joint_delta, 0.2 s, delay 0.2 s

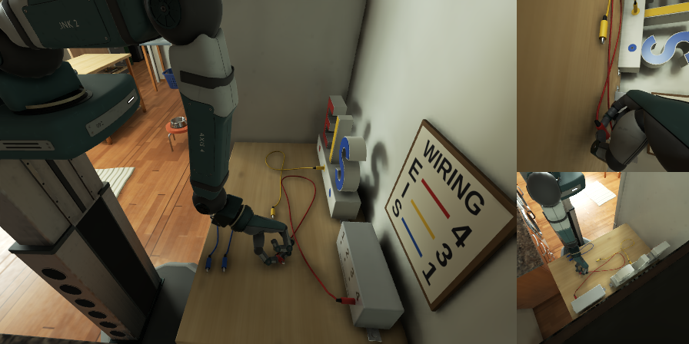R joints 13 75 115 -65 -59, 531 -133 9, 35 -61 -71, 87 50 0, 0, tips 18 35 106, 19 55 107, 7 45 64. Torso joints 869. Base. Camera 503 -454 541, -5 78 -62, 100 5 -3

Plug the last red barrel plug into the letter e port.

R428428533590485499t502521487i504480486m500500499
